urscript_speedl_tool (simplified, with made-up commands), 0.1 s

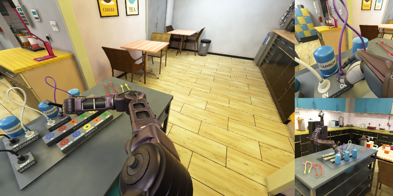R -455 434 447, -70 71 -9, -14 -1 99, 12, tips 12 22 104, 13 57 105, 5 36 62, -8 34 54, -18 32 49. Base. Head -78 37. Camera 506, 0 60 80, 100 0 0

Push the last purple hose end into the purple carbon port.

speedl(in_tool([0.013, 0.012, -0.002, 0.01, -0.09, 0.01]), a=5)
rq_move(231)
set_thumb([0.002, 0.061, 0.004])
set_index([0.000, -0.034, -0.001])
set_middle([0.000, 0.000, 0.000])
set_ring([0.000, 0.000, 0.000])
set_little([-0.006, 0.001, 0.012])
set_base([0.000, 0.000, 0.00])
set_head([0.00, 0.00])
